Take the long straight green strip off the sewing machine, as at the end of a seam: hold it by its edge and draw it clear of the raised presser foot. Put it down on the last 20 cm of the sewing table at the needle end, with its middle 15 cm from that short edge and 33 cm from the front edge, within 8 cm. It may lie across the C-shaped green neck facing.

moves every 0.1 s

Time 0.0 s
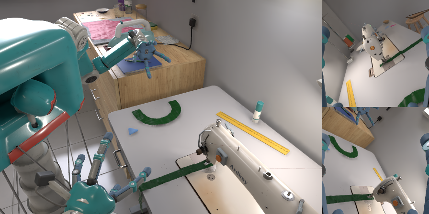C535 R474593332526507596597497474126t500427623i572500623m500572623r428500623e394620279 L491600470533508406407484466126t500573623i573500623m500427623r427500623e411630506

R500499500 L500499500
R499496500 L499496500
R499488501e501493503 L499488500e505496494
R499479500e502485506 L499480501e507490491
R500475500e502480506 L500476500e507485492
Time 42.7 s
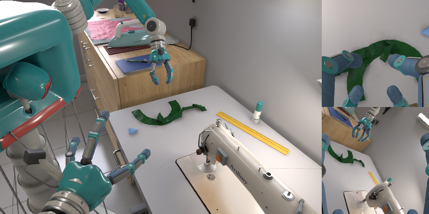C535 R474580332526507596597497474126t500427623i572500623m500572623r428500623e395608283 L501617461513584448436467431046t500530623i529500623m500470623r470500623e447532526

hold
hold
hold
hold
hold
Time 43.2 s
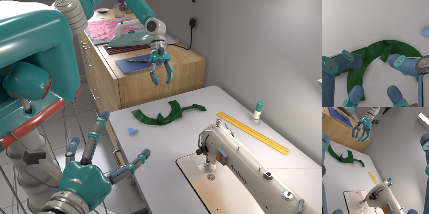C535 R474580332526507596597497474126t500427623i572500623m500572623r428500623e395608283 L501618460513584448436467431046t500530623i529500623m500470623r470500623e447532526

done
